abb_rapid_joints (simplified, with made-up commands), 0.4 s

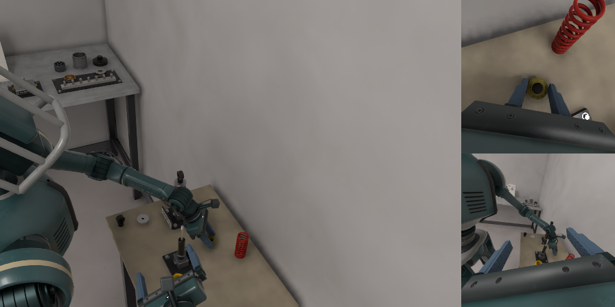R joints 7 51 24 123 -48 83 -67, 325 -226 396, 9 98 -19, 90 0 43, 110. L joints 45 25 -62 82 -142 61 23, 572 84 26, 46 -23 -86, -46 -89 -1, 41. Torso joints 490. Base. Camera 177 -742 1143, 36 69 -63, 92 -39 10
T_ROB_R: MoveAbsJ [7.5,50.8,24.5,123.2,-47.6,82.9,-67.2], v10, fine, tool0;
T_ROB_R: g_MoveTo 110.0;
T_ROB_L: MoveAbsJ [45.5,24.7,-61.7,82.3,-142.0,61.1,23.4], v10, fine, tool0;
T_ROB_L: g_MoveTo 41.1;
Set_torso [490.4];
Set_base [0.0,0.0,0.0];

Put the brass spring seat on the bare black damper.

T_ROB_L: MoveAbsJ [49.3,28.5,-59.2,95.1,-138.8,72.5,27.4], v200, fine, tool0;
T_ROB_L: g_MoveTo 31.4;
Set_base [-0.1,0.1,0.0];
